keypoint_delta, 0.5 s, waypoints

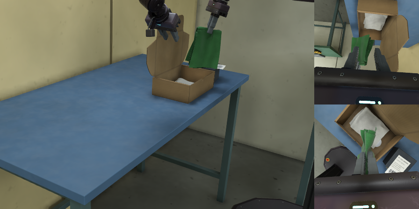R 239 282 1606, -27 96 -7, -32 -2 95, 5. L 65 273 1373, 36 69 62, -86 0 50, 34. Base. Camera 560, 2 37 93, 100 -5 0

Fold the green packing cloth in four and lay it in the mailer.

R482534513481497529499498521 L451522529499501501500502501 B500500500
